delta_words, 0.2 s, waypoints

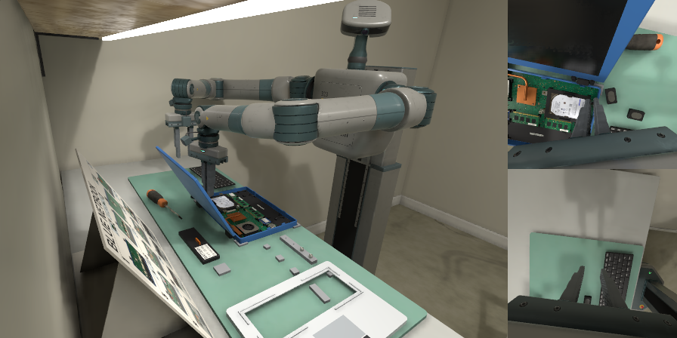R -264 360 1133, 0 100 0, 85 0 53, 38. L -132 420 906, 0 100 0, -81 0 59, 8. Base. Camera 462, 2 34 94, 100 -6 0

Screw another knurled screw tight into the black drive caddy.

R right 0 L right 0 cw 35 close 8 B500500500
